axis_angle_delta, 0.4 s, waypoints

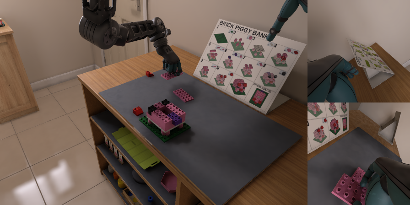R -58 64 76, 1 1 -100, 100 1 1, 19, tips 16 23 107, 17 70 108, 6 44 67, -10 42 60. L 459 -29 406, 0 0 -100, -100 0 0, 96, tips 15 12 123, 21 -106 124, 4 -106 125, -13 -107 122. Base. Camera 680 -590 614, -66 49 -58, 60 80 -1

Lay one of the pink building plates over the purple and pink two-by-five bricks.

right position: 7.6 -6.6 2.4; rotation: -0.34 -0.92 -0.16 0.2; gripper: 0.4; thumb: 0.1 0.5 -0.2; index: 0.1 -0.6 -0.2; middle: 0.0 0.1 -0.3; ring: 0.0 0.2 -0.3
left position: 0.0 0.0 0.0
base: 0.0 0.0 0.0
